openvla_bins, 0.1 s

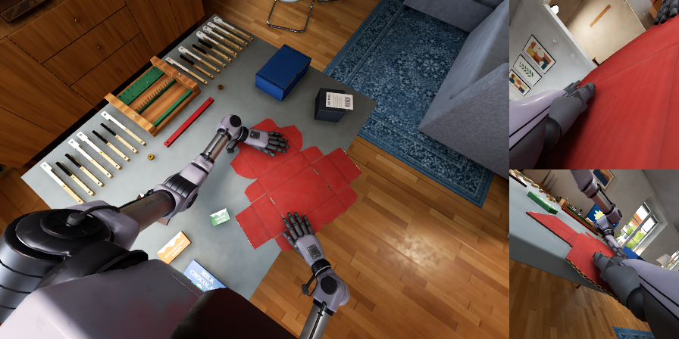R 163 274 763, -15 -2 99, -39 -92 -8, 29, tips 55 104 74, 30 143 97, 5 153 102, -20 144 98, -44 122 85. L 54 -86 884, 38 34 86, -91 -2 41, 29, tips 55 -104 75, 30 -142 98, 5 -153 102, -20 -143 99, -44 -122 85. Base. Camera 1523, 0 -32 -95

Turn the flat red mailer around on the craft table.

128 129 128 128 128 129 37 128 128 128 128 128 128 128 128 128 128 128 128 128 128 128 129 128 128 128 128 128 37 128 128 128 128 127 128 128 128 128 128 127 127 128 128 128 128 128 128
